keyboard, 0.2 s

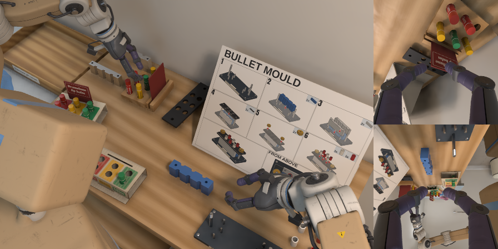R 85 834 496, -56 68 48, -64 0 -76, 24, tips 0 -21 146, 0 20 147. L -162 868 909, 41 91 1, -4 1 100, 28, tips 0 23 146, 0 -22 147. Base. Camera 1009, -2 77 63, 100 3 0

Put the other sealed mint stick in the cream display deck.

L> d4 f19 w31 q9
